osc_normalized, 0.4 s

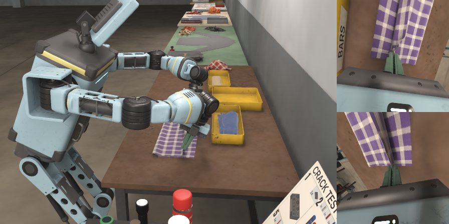R 532 -131 48, -41 0 -91, 91 0 -41, 2. L 522 189 55, -23 -35 -91, -97 0 24, 2. Base. Camera 633 -1402 701, -12 92 -37, 99 12 -1

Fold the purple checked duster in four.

[0.094, 0.004, -0.101, -0.005, 0.054, -0.001, 1.00, 0.000, 0.000, 0.000, 0.000, 0.000, 0.000, 1.00, 0.000, 0.000, 0.000]
